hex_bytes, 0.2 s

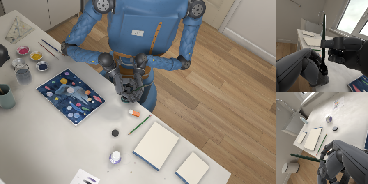R 173 1035 745, 94 34 1, -18 51 -84, 0, tips 18 33 107, 24 53 109, 6 45 64, -14 42 56. L 139 1106 759, -64 55 -55, -65 0 76, 37, tips 17 -17 124, 25 -68 124, 6 -75 124, -14 -43 56. Camera 1138, 14 80 58, 98 -18 0

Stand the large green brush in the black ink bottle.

78282F8107D47A3822FF3800800800800800800800800800800800800800800800800800800C417F67EF7F77FF8167FF8008147FF800800800
